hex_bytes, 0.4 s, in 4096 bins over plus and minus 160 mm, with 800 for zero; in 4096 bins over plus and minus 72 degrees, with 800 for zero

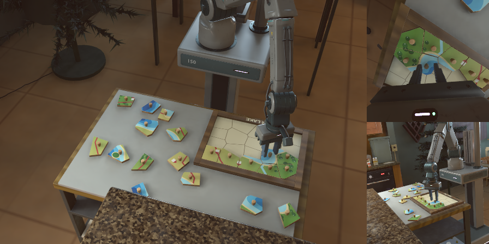R 283 1026 846, 0 100 -1, -96 0 -28, 30. Base. Camera 1864, 0 72 69, 100 0 0

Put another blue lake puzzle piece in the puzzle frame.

813C3672D7FB80489CBA3800800800
